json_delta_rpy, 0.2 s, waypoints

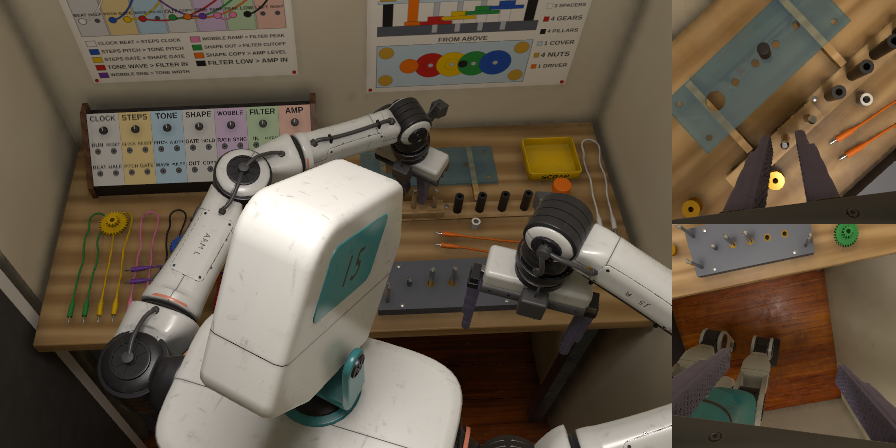R 280 -220 269, 0 0 -100, 0 -100 0, 128. L 628 3 72, 19 -5 -98, -26 -97 0, 28. Base. Camera -210 -135 1178, 54 20 -82, 30 -95 -3

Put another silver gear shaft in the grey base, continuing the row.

{"right": {"position": {"x": -0.1, "y": 0.4, "z": -0.4}, "rotation": {"roll": 0.6, "pitch": 0.1, "yaw": 0.1}}, "left": {"position": {"x": -0.8, "y": -0.6, "z": -6.8}, "rotation": {"roll": 0.0, "pitch": 0.0, "yaw": 0.1}}, "base": {"forward": 0.3, "left": -0.1, "turn_left": 0.0}}
